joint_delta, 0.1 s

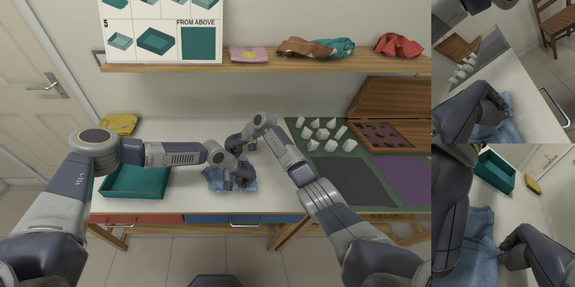R joints 12 56 -42 47 -119 77 121, 611 -84 843, -2 -9 -100, 28 96 -9, 0, tips 14 39 124, 20 51 126, 3 46 125, -13 46 122, -28 49 109. L joints 9 79 -109 74 101 -32 -25, 463 -113 842, 0 -2 -100, -14 99 -2, 0, tips 13 -38 125, 18 -52 126, 3 -51 125, -13 -47 121, -27 -49 110. Torso joints 583. Base. Head 0 46. Camera 115 0 1445, 69 0 -72, 0 -100 0

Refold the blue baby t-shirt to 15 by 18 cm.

R516507504512506518502500t504520492i500487495m501495497r500501500l500500500 L482513508494497493526500t505475489i501515494m501505497r500500500l500500500 B500500500 E500499
